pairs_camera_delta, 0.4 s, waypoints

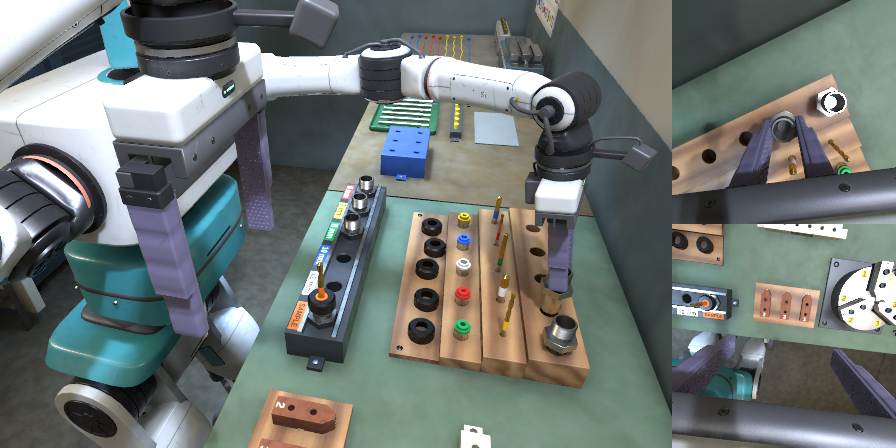R -91 32 403, 2 82 57, -25 56 -79, 128. L 330 74 693, 20 86 47, -50 50 -71, 31. Base. Camera 581, -2 -82 -57

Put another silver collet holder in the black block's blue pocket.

R: position x=-1 y=+0 z=+0 | L: position x=-48 y=-71 z=-32 rotation rx=-0.1 ry=+0.1 rz=-0.1 grip=-10 | base forward=+0 left=+0 turn_left=+0.0
